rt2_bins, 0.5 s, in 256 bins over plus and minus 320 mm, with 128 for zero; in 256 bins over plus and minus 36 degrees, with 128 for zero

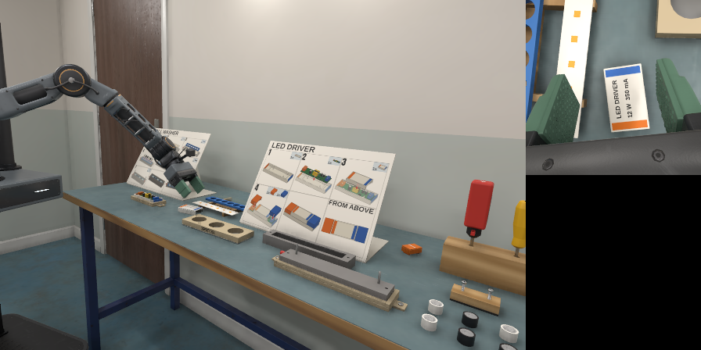R 581 372 82, 70 -5 -71, -7 -100 0, 68. Base. Camera 1179 -550 351, -34 92 -19, 93 35 5

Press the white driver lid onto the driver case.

0 128 126 112 128 128 126 85 128 128 128
